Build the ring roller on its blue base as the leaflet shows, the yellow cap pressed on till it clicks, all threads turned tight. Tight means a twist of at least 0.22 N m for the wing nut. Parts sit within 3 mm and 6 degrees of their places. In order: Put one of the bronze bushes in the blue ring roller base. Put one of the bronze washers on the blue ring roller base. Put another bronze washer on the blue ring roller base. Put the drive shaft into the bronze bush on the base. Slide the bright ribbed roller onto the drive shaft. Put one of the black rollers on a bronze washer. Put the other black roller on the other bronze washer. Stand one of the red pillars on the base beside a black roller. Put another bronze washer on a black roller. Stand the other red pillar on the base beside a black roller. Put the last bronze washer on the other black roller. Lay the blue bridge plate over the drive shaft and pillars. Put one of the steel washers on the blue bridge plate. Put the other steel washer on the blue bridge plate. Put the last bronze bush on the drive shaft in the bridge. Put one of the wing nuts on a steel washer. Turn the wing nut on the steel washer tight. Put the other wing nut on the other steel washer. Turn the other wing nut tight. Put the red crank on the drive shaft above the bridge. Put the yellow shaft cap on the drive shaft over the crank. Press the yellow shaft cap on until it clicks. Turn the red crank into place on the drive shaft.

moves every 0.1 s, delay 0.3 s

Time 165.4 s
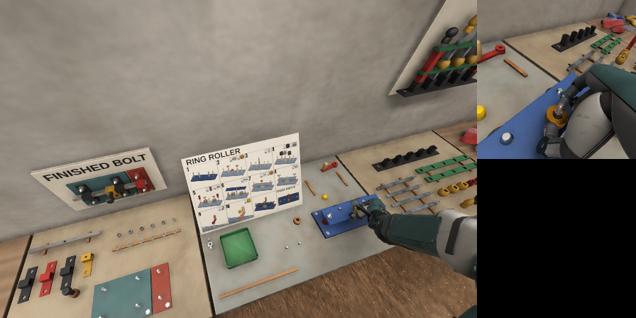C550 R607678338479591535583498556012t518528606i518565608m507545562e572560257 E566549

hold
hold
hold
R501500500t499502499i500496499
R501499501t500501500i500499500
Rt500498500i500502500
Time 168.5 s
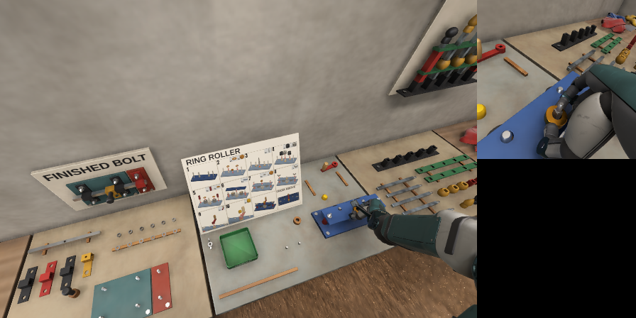C550 R607678338479592533582499557012t517528606i518565608m506543566e572560257 E566549

R501502500
R500503500
R500504500
R500504500
hold
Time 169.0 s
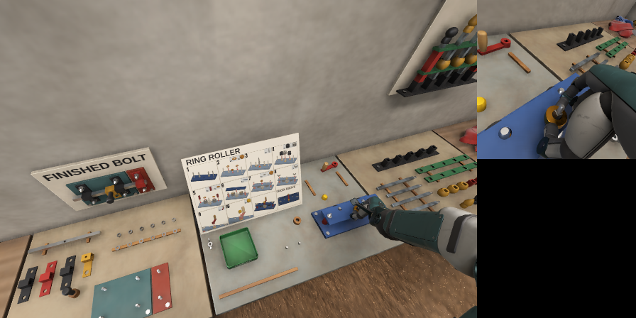C550 R607678338479594527579500561012t517528607i518565608m506544563e572560257 E566549

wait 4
R500500499
hold
hold
hold
Rt500502499i500497499
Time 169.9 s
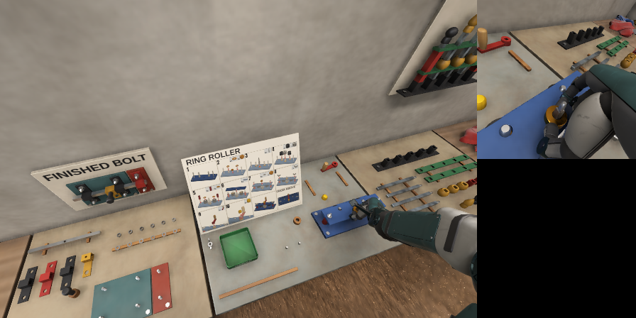C550 R607679338479594527579500561012t517528606i518565608m506544563e572560257 E566549

Rt499500500i500499500
Rt500498500i500502500
Rt500495502i500504500
Rt500495500i500505500
hold
Rt499497500
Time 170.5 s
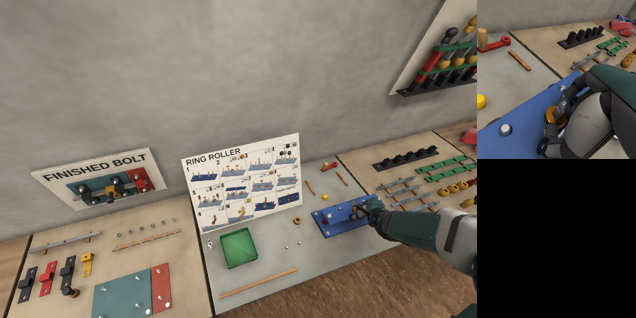C550 R607679338479594527579500561014t517526607i517567608m506544563e572560257 E566549

Rt499498500
R500499500
R500495500
R500488500t500501500m500500502
R500480500m500499506
R495471499500499499500i499500499m500498507
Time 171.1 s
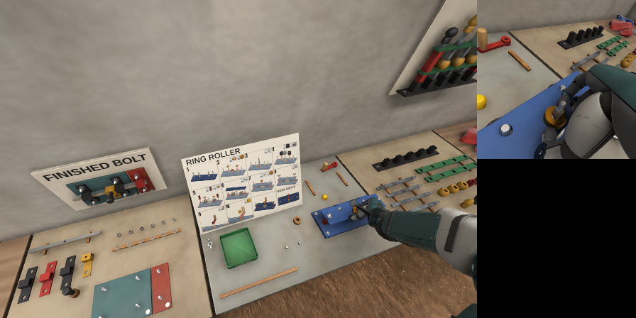C550 R607678338479594527579500561022t517521607i517571608m506544563e572560257 E566549

R488463498499496499500m500499507
R475467496498492497500t500498500i499503500m500500505
R461481494498488496500i500503500m500501504
R453495493498486495500
R450503493498484495500
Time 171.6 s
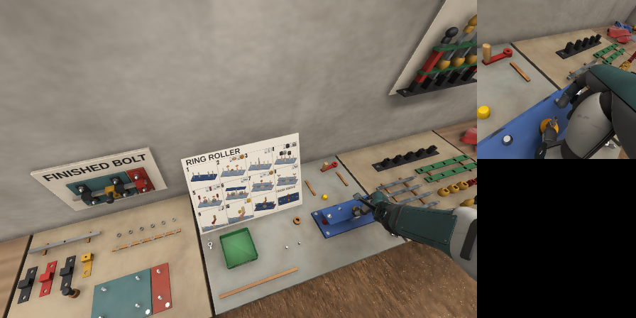C550 R604665338480594526577499564020t517522607i517571608m506543571e566551249 E566549

R449507492498484495500
R449508492498483495500
R448508493498483494500
R448508493498483495500
R448508492498483495500
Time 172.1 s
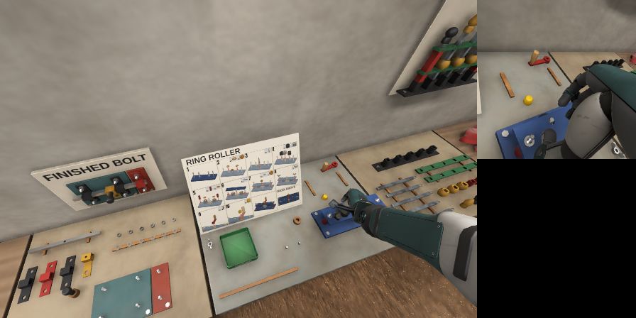C550 R579664333484597517557495582023t517520607i517574608m506544574e556546246 E566549

R448508492499482495500
R448508492500482494500
R449508492499482495500
R450508492499482495500
R450508492500482495500
